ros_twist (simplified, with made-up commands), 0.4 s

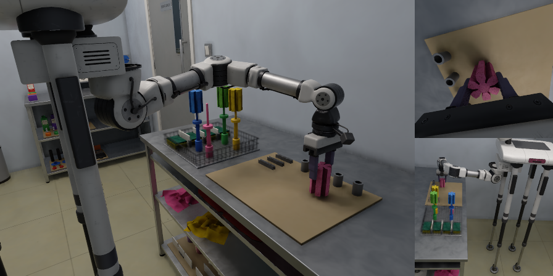R 720 -265 85, 0 0 -100, -100 1 0, 53. Base. Camera 66 -739 471, 47 81 -33, 85 -52 -5

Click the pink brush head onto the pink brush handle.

twist: {linear: {x: -0.026, y: 0.157, z: 0.134}, angular: {x: 0.00, y: 0.00, z: 0.00}}
gripper: {position: 0.041}
cmd_vel: {linear: {x: 0.000, y: 0.000}, angular: {z: 0.000}}
